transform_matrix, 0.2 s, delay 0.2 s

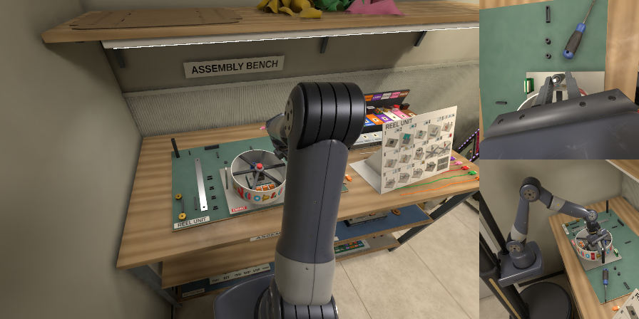R 523 -209 125, 12 -41 -90, -97 -26 -1, 26. Base. Camera 21 133 688, 69 -18 -70, -25 -97 0
matrix: 0.234 -0.965 0.117 0.523 -0.872 -0.262 -0.413 -0.209 0.429 -0.005 -0.903 0.125; gripper: 0.026
base: 0.000 0.000 0.000

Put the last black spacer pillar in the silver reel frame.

matrix: 0.234 -0.965 0.117 0.523 -0.872 -0.262 -0.413 -0.210 0.429 -0.006 -0.903 0.142
